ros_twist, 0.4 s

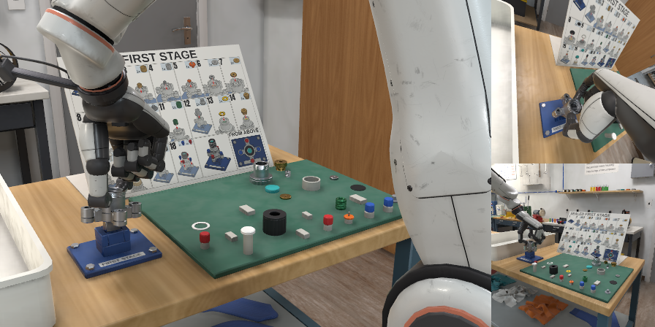R 626 42 84, -8 10 -99, 69 -71 -13, 18, tips 24 39 155, 24 94 157, 9 63 90, -14 60 80, -31 60 73. Base. Camera -97 340 406, 75 -57 -32, -61 -79 0

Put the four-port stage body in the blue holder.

twist: {linear: {x: -0.010, y: 0.009, z: -0.004}, angular: {x: -0.20, y: -0.18, z: 0.00}}
gripper: {position: 0.003}
thumb: {thumb_x: 0.000, thumb_y: 0.000, thumb_z: 0.000}
index: {index_x: 0.000, index_y: 0.000, index_z: 0.000}
middle: {middle_x: 0.000, middle_y: 0.000, middle_z: 0.000}
ring: {ring_x: 0.000, ring_y: 0.000, ring_z: 0.000}
little: {little_x: 0.000, little_y: 0.000, little_z: 0.000}
cmd_vel: {linear: {x: 0.000, y: 0.000}, angular: {z: 0.000}}
